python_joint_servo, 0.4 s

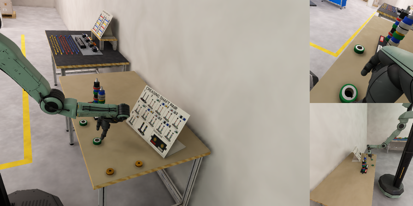R joints -1 27 58 34 -108 -93, 517 110 75, -29 -7 -95, -25 97 0, 46, tips 19 11 149, 20 101 150, 8 53 89, -13 48 79. Torso joints 787. Base. Camera 499 -972 947, 25 82 -51, 97 -22 13
arm.servo_j([-0.024, 0.465, 1.019, 0.592, -1.878, -1.631])
arm.gripper.move(0.046)
arm.move_thumb(0.019, 0.011, 0.149)
arm.move_index(0.020, 0.101, 0.150)
arm.move_middle(0.008, 0.053, 0.089)
arm.move_ring(-0.013, 0.048, 0.079)
torso.move(0.787)
base.move(0.000, 0.000, 0.000)

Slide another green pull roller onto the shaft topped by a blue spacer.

arm.servo_j([-0.022, 0.459, 0.917, 0.574, -1.789, -1.694])
arm.gripper.move(0.037)
arm.move_thumb(0.019, 0.017, 0.149)
arm.move_index(0.020, 0.095, 0.150)
arm.move_ring(-0.013, 0.048, 0.080)
